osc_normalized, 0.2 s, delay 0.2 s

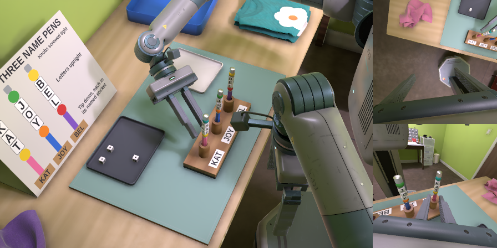R 507 -29 110, -54 68 -50, 79 62 0, 26. L 363 299 332, 0 0 -100, 0 -100 0, 128. Base. Camera 512 772 1098, 2 -64 -77, -100 -3 0

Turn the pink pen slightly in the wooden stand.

[-0.047, 0.055, -0.045, 0.000, 0.000, 0.000, 0.60, 0.000, 0.000, 0.000, 0.000, 0.000, 0.000, -1.00, 0.000, 0.000, 0.000]
